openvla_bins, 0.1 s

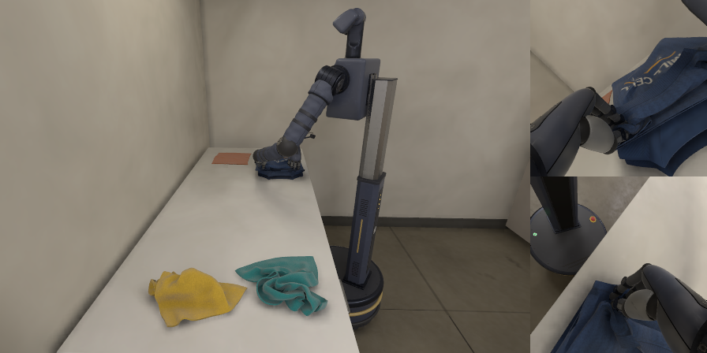R 191 -61 1793, 2 64 77, -3 77 -64, 0, tips 16 48 124, 23 59 127, 3 49 126, -13 47 122, -28 49 109. L -10 -66 1800, 1 64 77, -3 77 -64, 0, tips 15 -35 124, 21 -50 126, 3 -50 127, -13 -47 121, -28 -48 109. Base. Camera 1487, 0 -93 -38

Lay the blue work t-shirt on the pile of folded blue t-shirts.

128 129 128 118 128 128 1 128 128 128 128 128 128 128 128 128 128 128 128 128 128 128 128 129 129 117 128 129 0 128 128 128 128 128 128 128 128 128 128 128 128 128 128 128 128 128 128
